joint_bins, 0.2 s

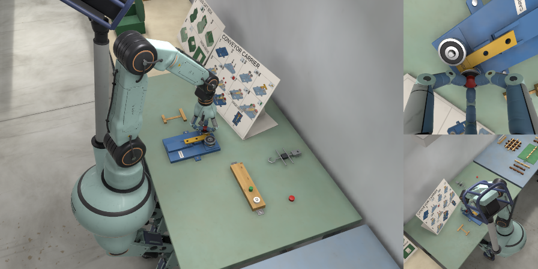R joints -16 -3 129 -4 44 -101, 302 91 51, 0 0 -100, -50 87 0, 19, tips 0 -18 131, 15 8 132, -15 9 132. Torso joints 176. Base. Camera -61 -903 1105, 23 66 -72, 94 -33 0

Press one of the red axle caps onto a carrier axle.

128 128 128 128 128 128 70 128 122 129 133 131 128 122 131 128 128 128 128 128
